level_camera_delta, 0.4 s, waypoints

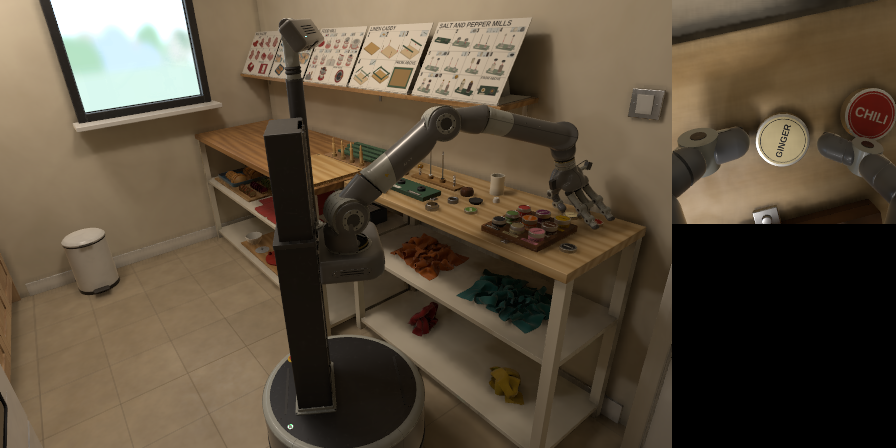R 749 659 1375, 26 96 2, 31 -6 -95, 54, tips 0 -40 161, 30 124 157, 0 37 164, -30 125 157. Base. Camera 675, -3 42 91, 100 8 0

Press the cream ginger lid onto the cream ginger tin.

R500506500500500500498t500502499i500500500m500498498r500500500 B500500500
